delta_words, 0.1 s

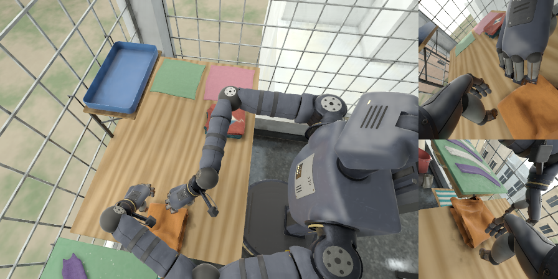R -121 851 146, -5 100 -2, -93 -6 -37, 38, tips 15 21 124, 21 73 125, 4 73 125, -13 74 121, -28 76 109. L -253 844 166, -1 100 -5, -22 -5 -98, 38, tips 15 -20 124, 21 -73 125, 4 -73 125, -13 -74 122, -28 -76 109. Base. Camera 934, -2 89 46, 100 2 0

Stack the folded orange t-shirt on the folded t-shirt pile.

R left 2 down 2 near 3 tipnear 1 ccw 8 tipleft 1 open 1t500500500i500500500m500500500r500500500l500500500 L down 3 near 4 tipnear 1 ccw 2 close 1t500500500i500500500m500500500r500500500l500500500 B500500500
